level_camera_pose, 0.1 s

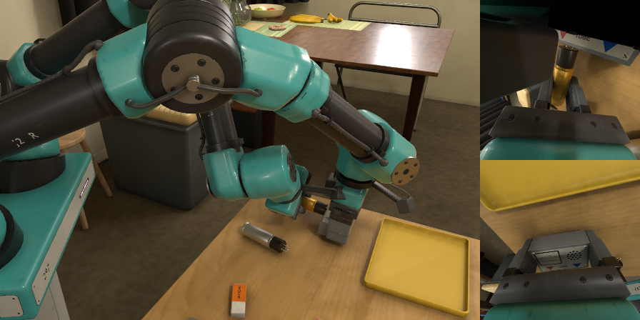R 203 505 670, -8 100 4, -45 0 -89, 80. L 121 493 730, 37 71 60, -37 71 -61, 25. Camera 529, 0 48 88, 100 0 0
R551626417492600504455500411080 L530623433537571560463571439025

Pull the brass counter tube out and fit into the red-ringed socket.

R549626418490599505457500410068 L532624432539571559463570439014
